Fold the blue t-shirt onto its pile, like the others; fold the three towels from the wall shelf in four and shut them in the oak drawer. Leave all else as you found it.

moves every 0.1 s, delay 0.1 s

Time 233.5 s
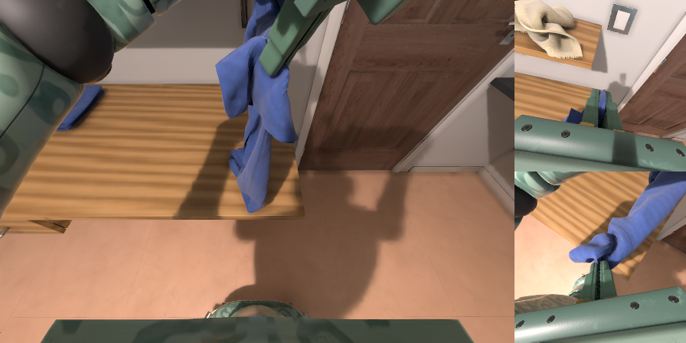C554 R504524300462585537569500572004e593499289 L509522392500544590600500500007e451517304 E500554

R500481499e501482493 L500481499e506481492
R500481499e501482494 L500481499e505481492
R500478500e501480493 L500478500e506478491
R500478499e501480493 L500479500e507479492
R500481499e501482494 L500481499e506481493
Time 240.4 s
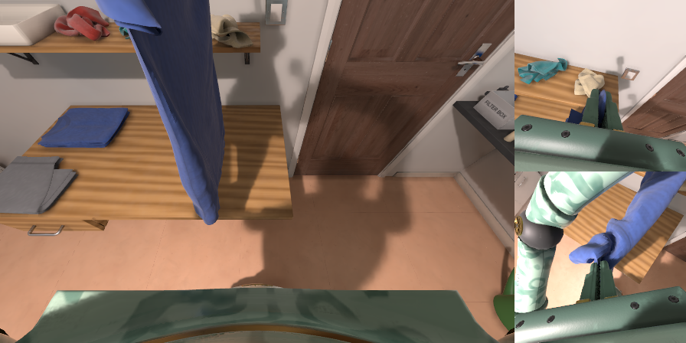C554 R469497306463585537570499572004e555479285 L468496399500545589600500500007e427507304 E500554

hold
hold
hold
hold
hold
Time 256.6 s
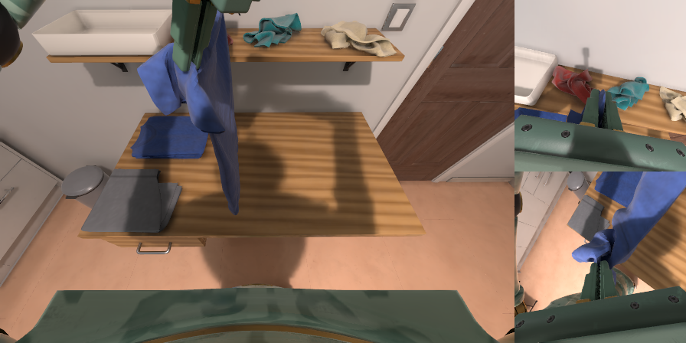C554 R477528309456588517565519574004e571502301 L472508400500545589600500500007e425514306 E500554

R470503498 L481488499
R482502499 L488492499
R494500500
hold
hold
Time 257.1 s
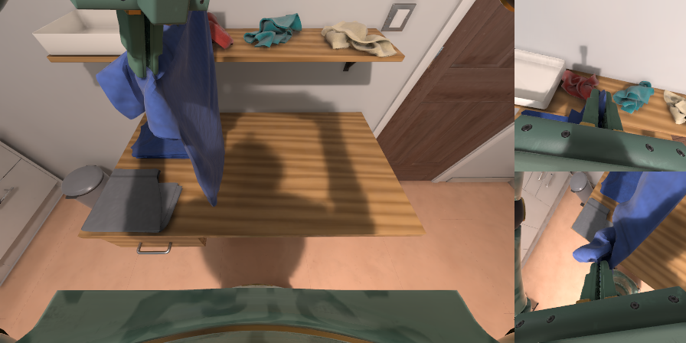C554 R465530309455588517565519574004e560501302 L465504399500545589600500500007e421513304 E500554

hold
L498499499
hold
hold
hold
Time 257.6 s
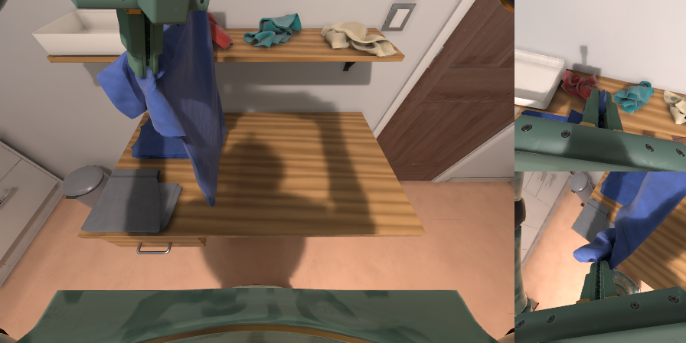C554 R465530309455588517565519574004e560501302 L465504399500545589600500501007e421513304 E500554

hold
hold
hold
hold
hold
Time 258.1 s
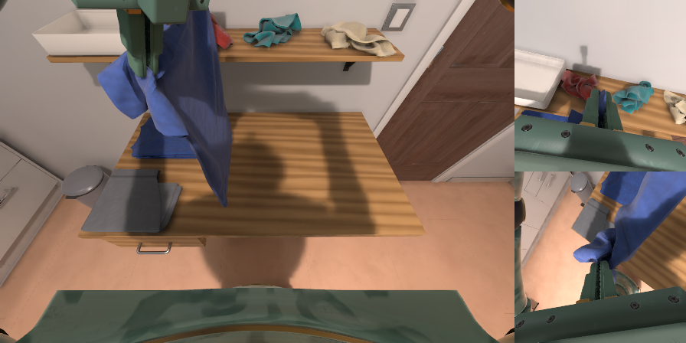C554 R465530309455588517565519574004e560501302 L465504399500545589600500501007e421513304 E500554

hold
hold
hold
hold
hold
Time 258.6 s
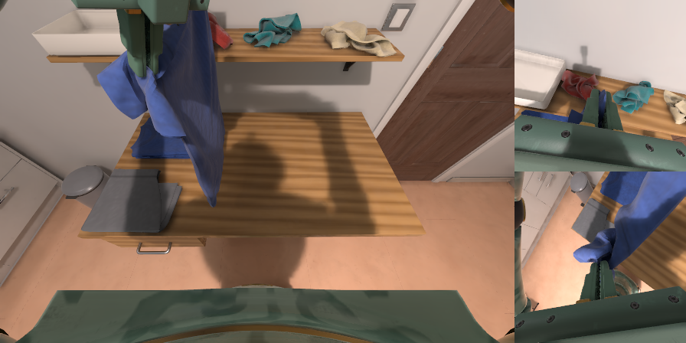C554 R465530309455588517565519574004e560501302 L465504399500545589600500501007e421513304 E500554

hold
hold
hold
hold
hold
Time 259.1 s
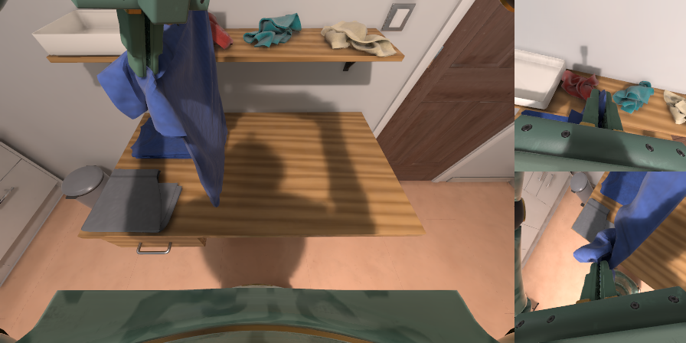C554 R465530309455588517565519574004e560501302 L465504399500545589600500501007e421513304 E500554

hold
hold
hold
hold
hold
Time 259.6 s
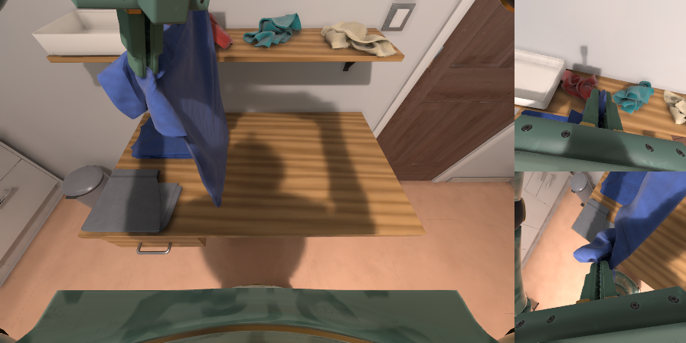C554 R465530309455588517565519574004e560501302 L465504399500545589600500501007e421513304 E500554

hold
hold
hold
hold
hold
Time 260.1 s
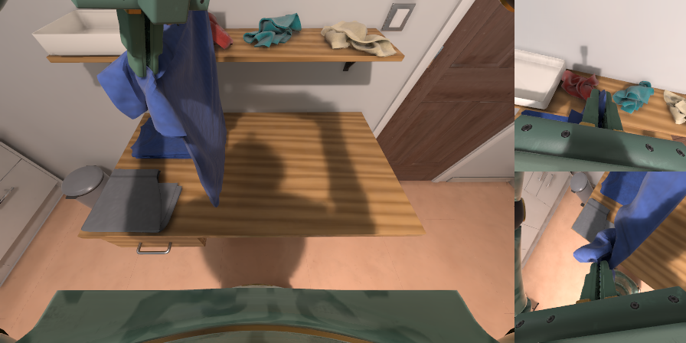C554 R465530309455588517565519574004e560501302 L465504399500545589600500501007e421513304 E500554

hold
hold
hold
hold
hold
hold
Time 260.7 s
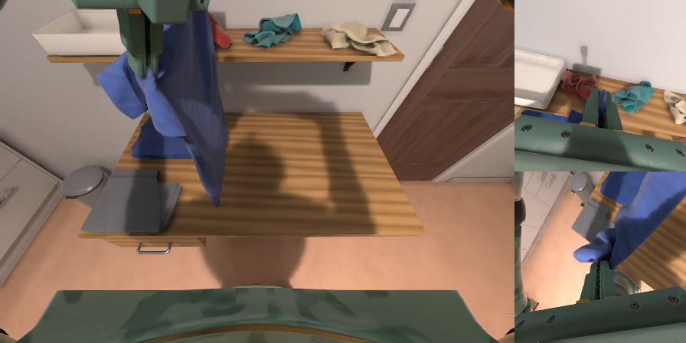C554 R465530309455588517565519574004e560501302 L465504399500545589600500501007e421513304 E500554

hold
hold
hold
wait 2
R503513499 L503509499
R506527500 L506519499
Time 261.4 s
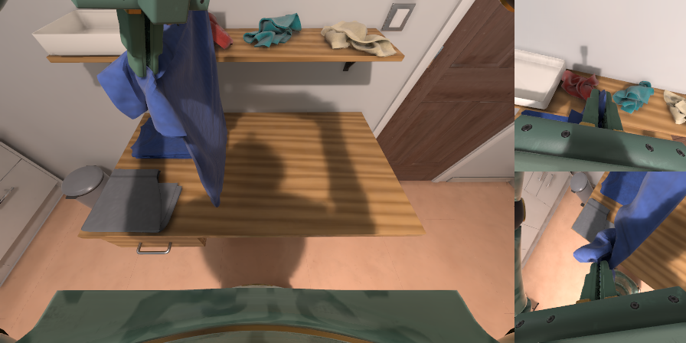C554 R465530309455588517565519574004e560501302 L465504399500545589600500501007e421513304 E500554

R507533502 L507523500
R506532502 L507522499
R506531501 L507522498
R508531500 L508522498
R515528500 L514522499500501500500
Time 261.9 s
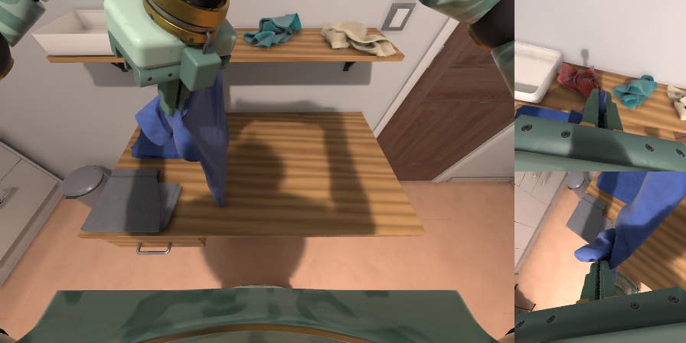C554 R469546309455588517565519574004e564511306 L468516399500545589600500501007e419519306 E500554

R521524500500500499500 L521522500499502500500
R525523499499500499500 L525523499499502500500
R525522499499500499500 L525522499499502500500e512507504
R524523500 L524523499499502500500e513505504
R524523500499499499500 L524523499499502500500e514507504
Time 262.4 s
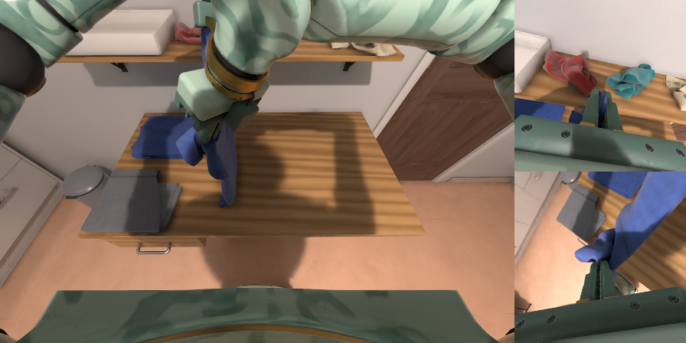C554 R479560310456588516565519574004e575519307 L479528399502547588600500498007e423524308 E500554

R524523500499499499500 L524522499499503500500e514509504
R524523499499500499500 L524522500499503500500e515511504
R524522499499500499500 L524523500499503500500
R524523500499500499500 L524522499499502500500
R524523500499500499500 L524522499499502500500
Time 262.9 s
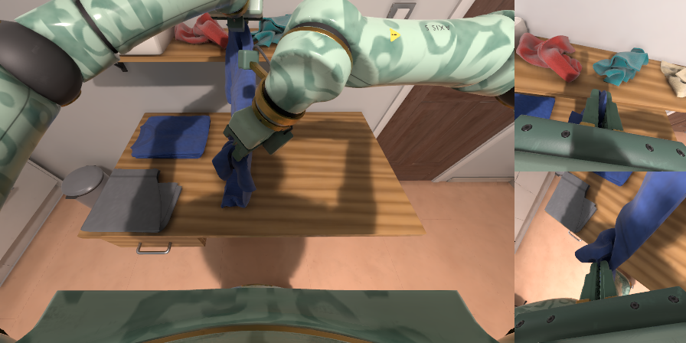C554 R493573310457589515565519574004e588527305 L492541399506549587600500493007e431529310 E500554

R524523499499500499500 L524522499499503500500
R524523499499500499500 L524522499499503500500
R524523500499500498500 L524522499499502500500
R524522500 L524522499499502500500
R525523500499500499500 L524523499499502500500
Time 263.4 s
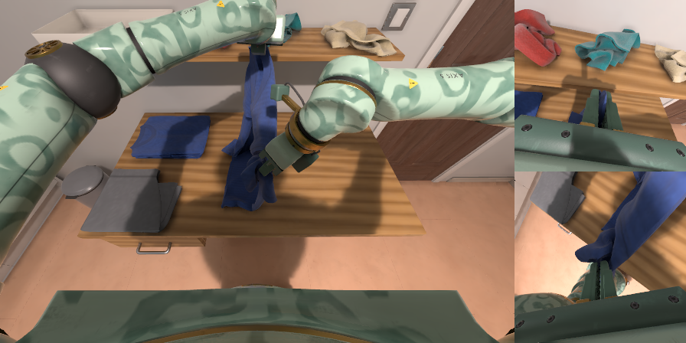C554 R506586310459590513565519573004e601535299 L505554399510551586599500488007e441535311 E500554

R525523500 L524523499499503500500
R524523499499500499500 L524522500499503500500
R523522499 L523522500499502500500
R524523500499500499500 L523522499499502500500
R525523500499499499500 L524522499499503500500
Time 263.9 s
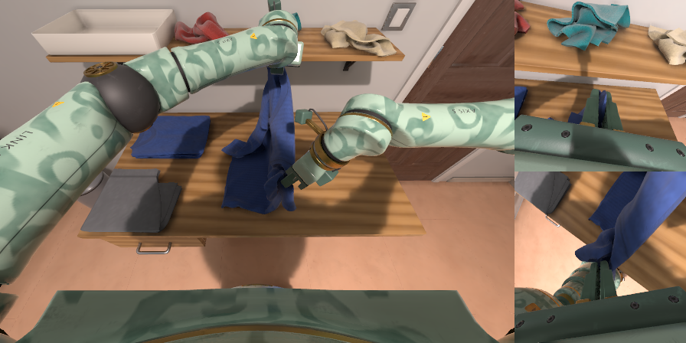C554 R519598310460591512565519573004e612542291 L518567400514553584599500484007e454540309 E500554

R523521499 L523520499
R514513499 L514512499500502500500
L504503499
hold
hold
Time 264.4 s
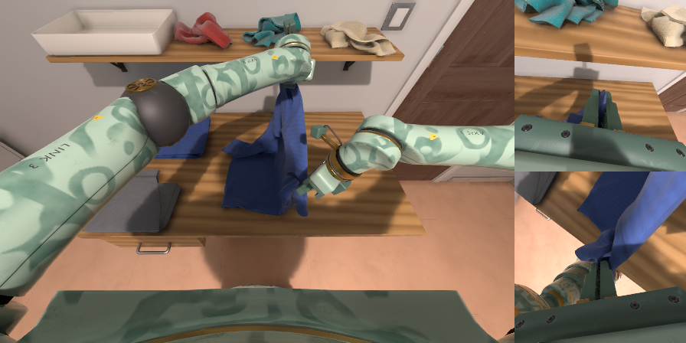C554 R528607310460591511565520574004e618545284 L527575399516554583598500481007e463544307 E500554

hold
hold
hold
hold
hold
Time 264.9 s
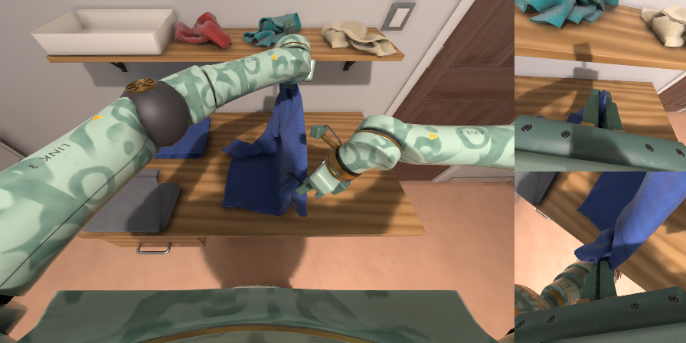C554 R528607310460591511565519574004e618545284 L527575399517554583598500481007e463544307 E500554

hold
hold
hold
hold
hold
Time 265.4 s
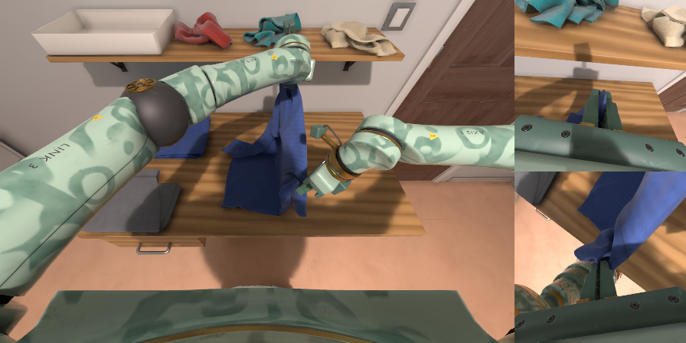C554 R528607310460591511565519574004e618545284 L527575399517554583598500481007e463544307 E500554

hold
hold
hold
hold
hold
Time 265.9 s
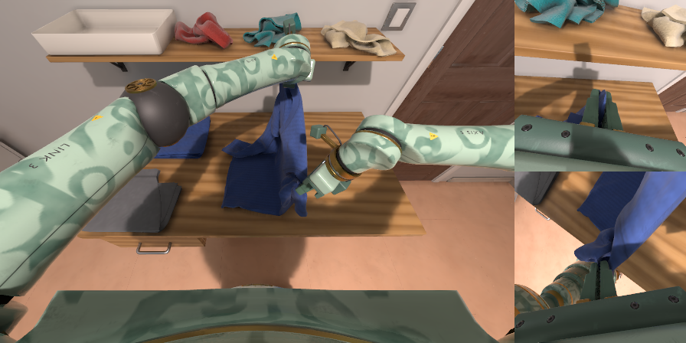C554 R528607310460591511565519574004e618545284 L527575399517554583598500481007e463544307 E500554

hold
hold
hold
hold
hold
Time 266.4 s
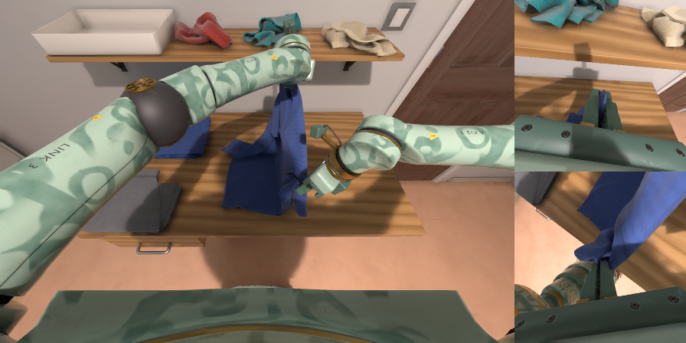C554 R528607310460591511565519574004e618545284 L527575399517554583598500481007e463544307 E500554

hold
R498499500 L499499499 B500499500
R497499500e498496503 L497500499 B500498500
R497500499 L497500500 B500497500
R496500499 L496499500 B500496500
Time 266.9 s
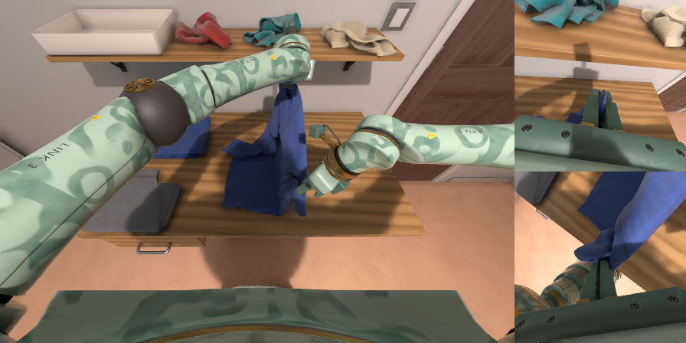C554 R527607310460591511565519573004e618545285 L527575399517554583598500480007e462544307 E500554

R495500499 L495499499 B500495500
R495499499 L494499499 B500494500
R494499499 L494500500 B500493500
R493499499 L493499500 B500493500
R492500500 L493499499 B500492501
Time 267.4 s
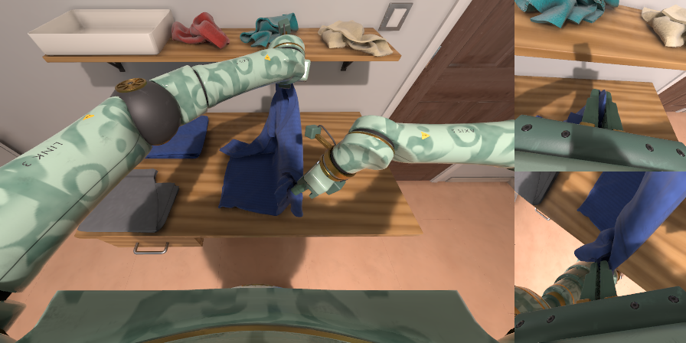C554 R525607310460591511565519573004e616545287 L524575399517554583598500481007e459544308 E500554

R491500500 L491499499 B500491501
R490499499 L490500499 B500491500
R490499499 L490499499 B500490500
R489499499 L489499500 B501489500
R488499499 L489499500 B501488500
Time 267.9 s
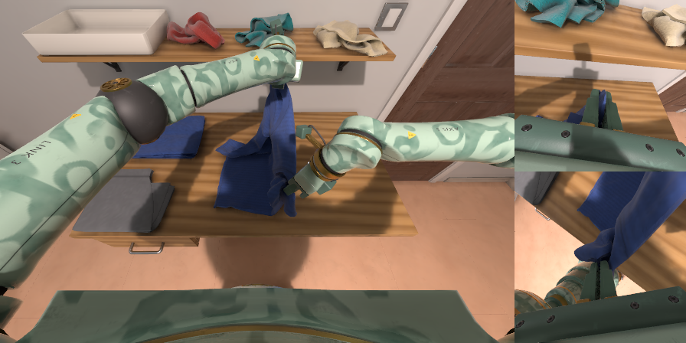C554 R520607310461591511565519574004e612546291 L519575399517554583598500480007e453545309 E500554

R488500499 L489500499 B500488500
R488500499500501500500 L487500499 B500487501
R486499498 L487499499 B500486501
R486499499 L486499500e485497501 B500486500
R486500499 L487499500 B500486500
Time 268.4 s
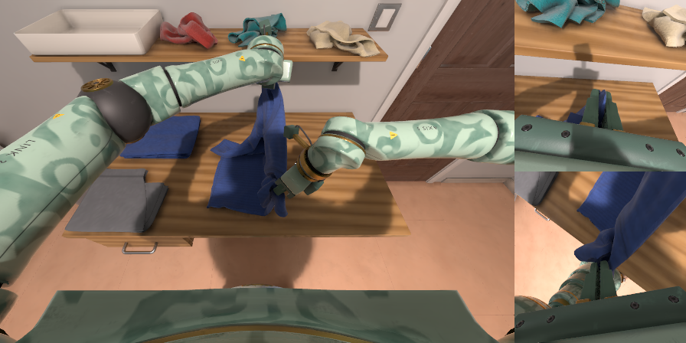C554 R513607310461591511566519573004e606547296 L513575399517554583598500481007e446545310 E500554

R485500499 L486499499 B500485501
R485499499 L484499499 B500484501
R485499499 L485499499 B500484500
R484499499 L485500499 B501484500
R483499499 L484500499 B501484500
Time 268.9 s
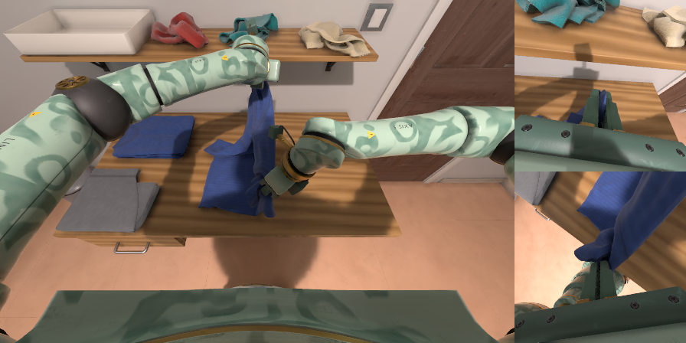C554 R505607310461591511566519573004e598548300 L505575399517554583598500480007e438545310 E500554

R483500500 L483499500 B500483501
R484500499 L484499499 B500483501
R484499498 L484499499 B500483501
R483499499 L484500499 B500483500
R482499500 L483500500 B500483500
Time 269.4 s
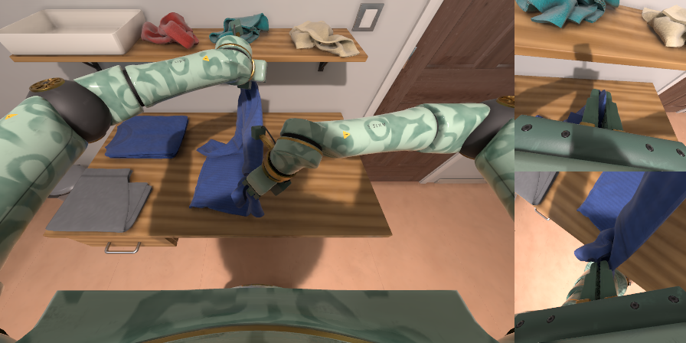C554 R496607310461591511566519573004e589549304 L496575399517554583598500481007e429545310 E500554

R483499499 L483499500 B501483500
R484499499 L483499499 B501483501
R484499499 L484499499 B500482501
R483500499 L483499499500501500500 B500482501
R483500498e483498504 L484499499 B500483500
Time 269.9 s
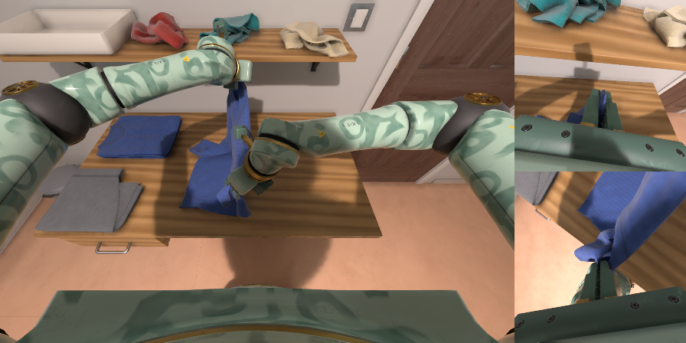C554 R487607309461591511566519573004e580549307 L487575399517554583598500481007e421545308 E500554

R483499499 L484499500 B500484500
R484499500 L484500500 B500484500
R484499499 L484500499 B500484501
R485499499 L486499499 B500484501
R485499499 L485499499 B501484500
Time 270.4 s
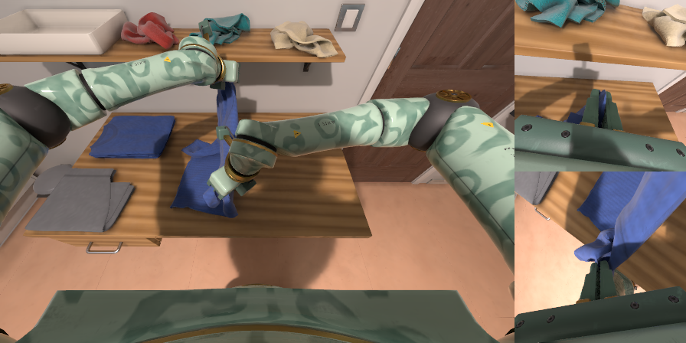C554 R478607309461591511566519573004e571549309 L478576399517554583598500480007e414545306 E500554

R485499499 L485499499 B501485500
R486500499 L486500500 B500485501
R486500499 L487499499 B500486501
R487499499 L487498499 B500486500
R488499499 L488499500 B500487500
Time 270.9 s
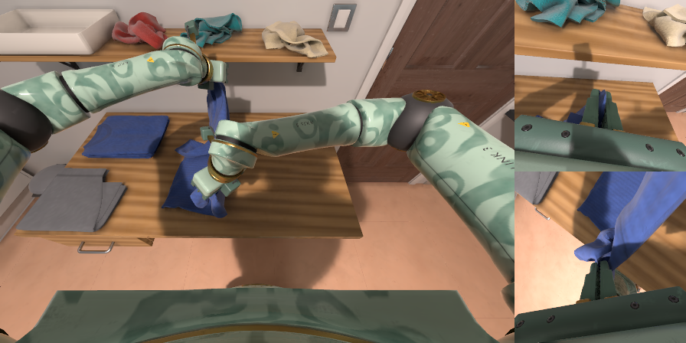C554 R470607309461591511566519573004e563550309 L470576399517554583598500480007e408545303 E500554

R488500499 L488500500 B500488500
R488499499 L489499499 B500489500
R489499499500501500500 L489499499 B500489501
R490499499 L490499499 B500489501
R491500499 L491499499 B501490500
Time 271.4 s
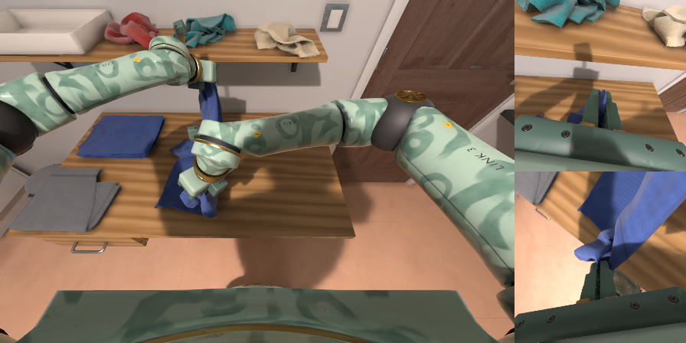C554 R463607309461591511566519573004e556550309 L464575399517554583598500480007e404545301 E500554

R492500499 L492499500 B501491500
R493500500 L492500500 B500492500
R493499499 L493500499 B500493500
R494499498 L494499498 B500493500
R494499500 L494499500 B500494500
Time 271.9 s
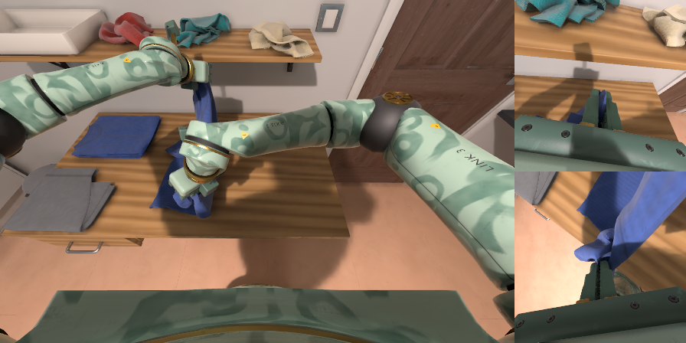C554 R459607309461591512566519573004e552550309 L459576399517554583598500480007e401545300 E500554

R495500500 L496499500 B500495500
R496500499 L497499500 B500496500
R497500499 L497499499 B500497501
L498499499 B500498501
R499499499
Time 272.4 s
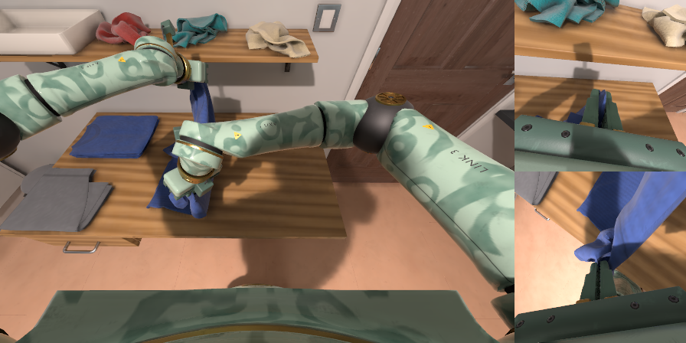C554 R456607309461591512566519572004e549550309 L457575399517554583598500480007e399545299 E500554

hold
hold
hold
hold
hold
hold
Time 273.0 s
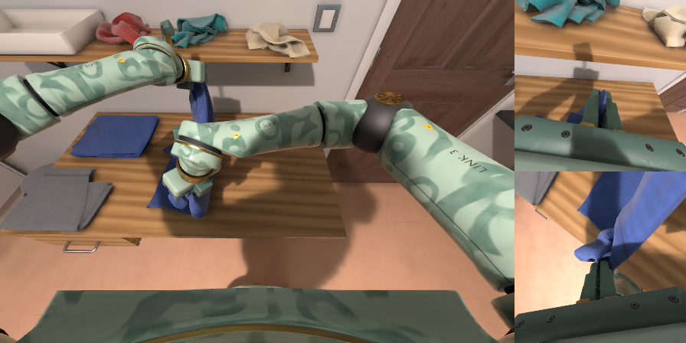C554 R456607309461591512566519572004e549550309 L456575399517554583598500480007e399545299 E500554

hold
hold
hold
hold
hold
R510509500 L510509499499499500500
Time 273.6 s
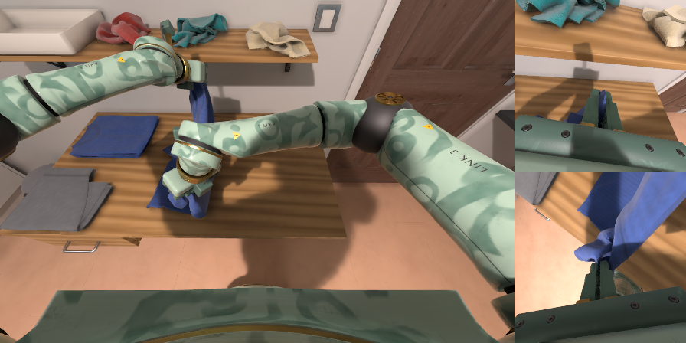C554 R456607309461591512566519572004e549550309 L456576399517554583598500480007e399545299 E500554

R520518500501500500500 L520518499
R526521500 L526522500499499501500
R525520500501500499500 L526521499499498501500
R524521499501500499500 L524521498498498500500
R523521500501501499500 L523521499498499500500
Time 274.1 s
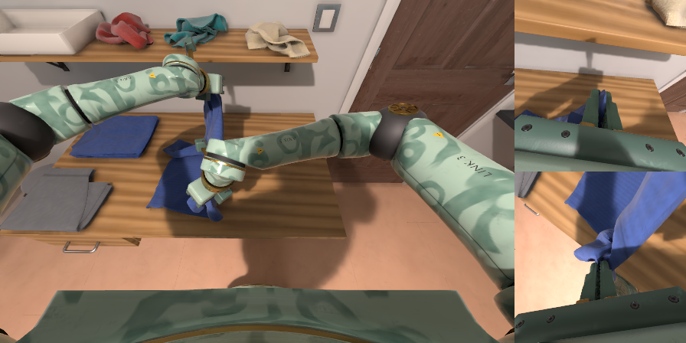C554 R467617309462591513566517573004e558555308 L467586398515556582598500482007e407549302 E500554

R524522500501501499500 L524521499499499500500
R525521500 L525521499499498501500
R524521499501500500500 L524521499498498501500
R524521499502500500500 L524521499
R524521500502500499500 L524520499499499500500
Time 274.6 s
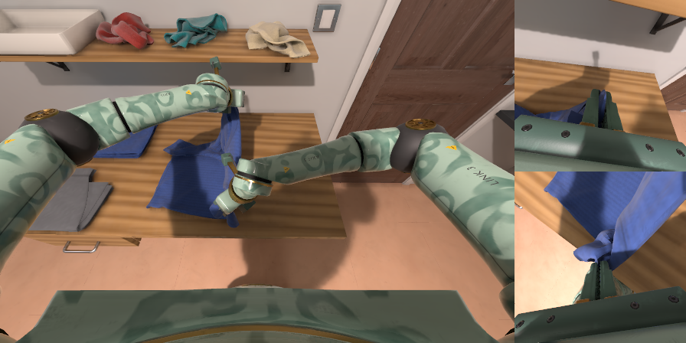C554 R480629309462591515567515573004e570561306 L480598399512559580599500485007e420555306 E500554

R523521500 L524521499499498500500
R524521500501500499500 L524521499499498500500
R524521500 L524521499498499500500
R524521500501500500500 L523520499498499501500
R522520500501500500500 L522519499499498501500
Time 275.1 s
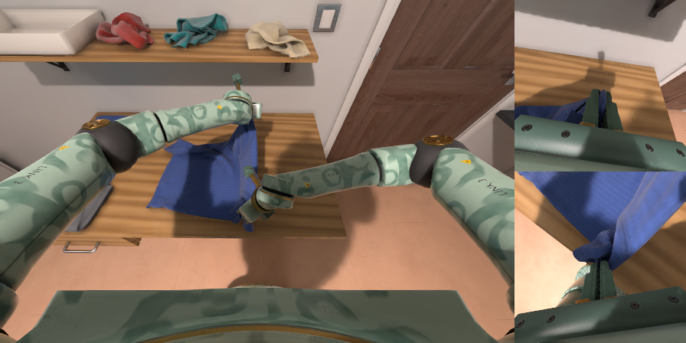C554 R493641309463591517567513573004e580566302 L493610399510561578599500488007e435561307 E500554

R514512499 L514512499
L505503499
hold
hold
hold
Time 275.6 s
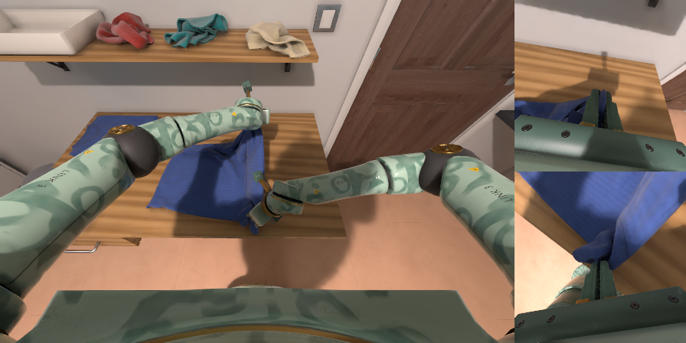C554 R498645309464591518567512573004e586569299 L499614398508562578599500490007e444563306 E500554

R501500500501500500500
hold
hold
R499499499 L499499500
R498499499 L498499500 B500499500
R496499500 L496499500 B499497500
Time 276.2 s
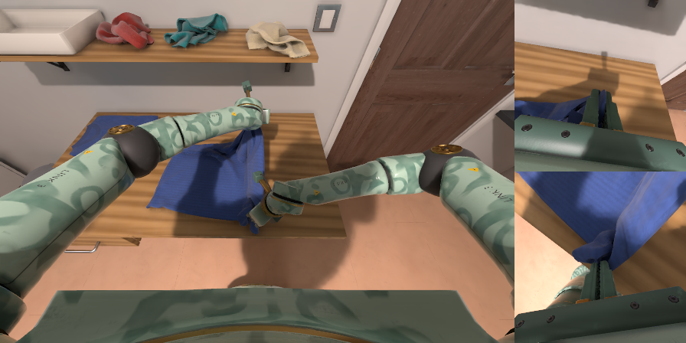C554 R498645309464591519567512573004e586569299 L498614398508562578599500489007e444563306 E500554

R495500501e494498503 L495500500 B499495500
R494500500 L494499501 B499493500
R492499501 L492499501 B499492500
R490499501 L490499501 B498491500
R489499501 L488500501 B498489500
